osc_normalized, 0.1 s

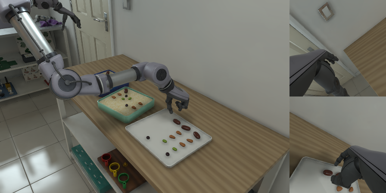R 522 -527 80, 0 -1 -100, 95 -32 0, 16, tips 15 25 124, 22 68 126, 5 43 74, -11 40 66, -27 38 60. L 454 442 250, 0 0 -100, -100 0 0, 96, tips 15 12 123, 26 -105 124, 5 -106 125, -16 -106 122, -40 -102 103. Base. Camera -62 -1072 613, 52 69 -51, 80 -60 1

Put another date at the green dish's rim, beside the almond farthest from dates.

[-0.001, -0.003, -0.002, 0.000, 0.000, 0.000, 0.66, 0.000, 0.000, 0.000, 0.000, 0.000, 0.000, 0.000, 0.000, 0.000, 0.000, 0.000, 0.000, 0.000, 0.000, 0.000, 0.000, 0.000, 0.000, 0.000, 0.000, 0.000, -1.00, 0.000, 0.000, 0.000, 0.000, 0.000, 0.000, 0.000, 0.000, 0.000, 0.000, 0.000, 0.000, 0.000, 0.000, 0.000, 0.000, -0.040, 0.001]
